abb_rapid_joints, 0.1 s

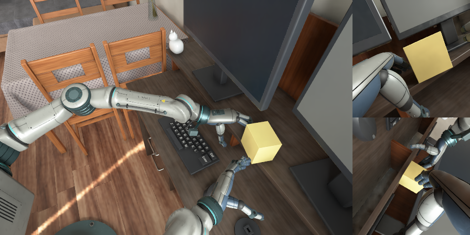R joints 117 26 55 75 -1 11 -145, 793 -52 188, 97 -14 -20, 14 99 0, 93, tips 15 -22 116, 21 116 111, 4 117 116, -13 117 112, -29 113 90. L joints 106 27 63 51 -74 -15 33, 839 143 150, 50 -35 -80, -85 1 -53, 93, tips 15 10 122, 21 -97 121, 4 -105 123, -13 -106 119, -28 -102 98. Torso joints 597. Camera 563 -244 745, 10 65 -75, 98 -19 -2
T_ROB_R: MoveAbsJ [116.9,26.1,54.7,75.3,-1.2,10.8,-145.5], vmax, fine, tool0;
T_ROB_R: g_MoveTo 93.1;
T_ROB_R: Set_thumb [15.4,-21.9,115.8];
T_ROB_R: Set_index [21.3,115.6,111.4];
T_ROB_R: Set_middle [3.9,117.2,115.6];
T_ROB_R: Set_ring [-12.6,117.5,111.8];
T_ROB_R: Set_little [-28.6,112.9,89.8];
T_ROB_L: MoveAbsJ [106.2,26.7,63.0,51.4,-74.3,-15.0,33.5], vmax, fine, tool0;
T_ROB_L: g_MoveTo 93.1;
T_ROB_L: Set_thumb [15.0,10.1,121.9];
T_ROB_L: Set_index [21.3,-96.8,120.5];
T_ROB_L: Set_middle [4.0,-105.0,122.9];
T_ROB_L: Set_ring [-12.5,-105.6,119.4];
T_ROB_L: Set_little [-28.3,-101.6,98.4];
Set_torso [597.2];

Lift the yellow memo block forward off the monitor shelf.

T_ROB_R: MoveAbsJ [117.1,24.6,54.2,74.7,-0.9,11.5,-145.3], vmax, fine, tool0;
T_ROB_R: Set_thumb [15.3,-22.2,115.7];
T_ROB_R: Set_index [21.3,115.7,111.4];
T_ROB_R: Set_middle [3.9,117.3,115.5];
T_ROB_R: Set_ring [-12.7,117.3,111.9];
T_ROB_R: Set_little [-28.0,112.2,89.5];
T_ROB_L: MoveAbsJ [105.8,26.8,63.8,51.0,-73.6,-15.3,32.2], vmax, fine, tool0;
T_ROB_L: Set_thumb [15.0,9.7,122.0];
T_ROB_L: Set_index [21.4,-93.9,121.5];
T_ROB_L: Set_middle [4.0,-104.9,122.9];
